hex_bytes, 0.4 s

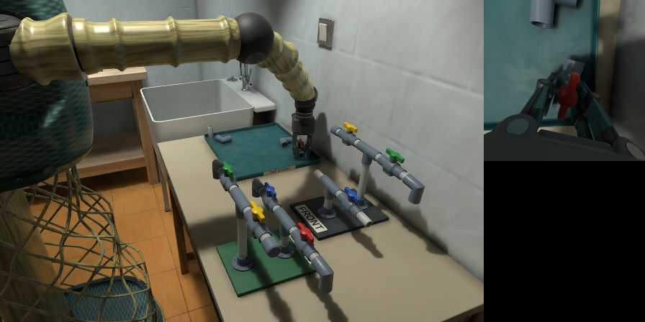R 220 626 1206, -1 100 0, 100 1 -2, 33. Base. Camera 653, -1 48 88, 100 2 0

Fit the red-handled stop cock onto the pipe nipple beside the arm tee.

7F87F9723800800800FDF800800800
